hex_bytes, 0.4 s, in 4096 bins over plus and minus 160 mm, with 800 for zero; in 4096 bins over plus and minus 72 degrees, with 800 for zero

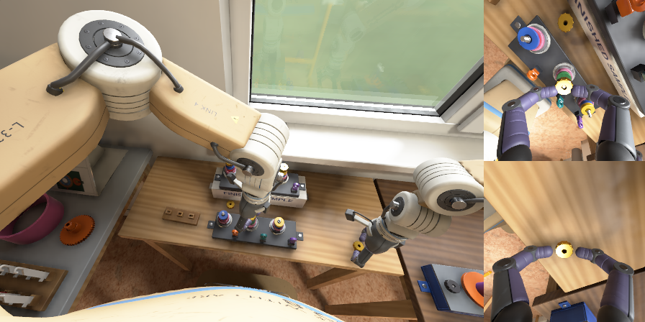R 325 580 142, 0 100 -1, 61 0 79, 33, tips 0 -25 130, 0 24 130. L 29 519 201, 0 100 0, 67 0 74, 18, tips 0 17 130, 0 -17 131. Base. Camera 584, 0 79 61, 100 0 0

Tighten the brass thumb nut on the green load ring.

802806803800800800BD08008008008008008008028067FF8017FF4F6CCA80090187F8006768EB800800800
